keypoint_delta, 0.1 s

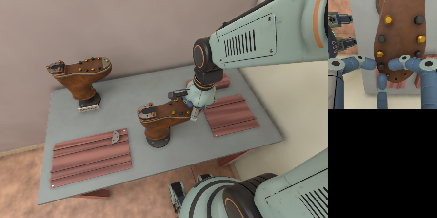R 111 494 284, 0 100 -1, 27 1 96, 24, tips 0 -20 132, 17 10 132, -17 10 132. Base. Head -14 60. Camera 747, 0 86 50, 100 0 0

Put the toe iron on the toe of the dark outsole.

R482482499496500479504500521t500489501i509506501m490506501 B500500500
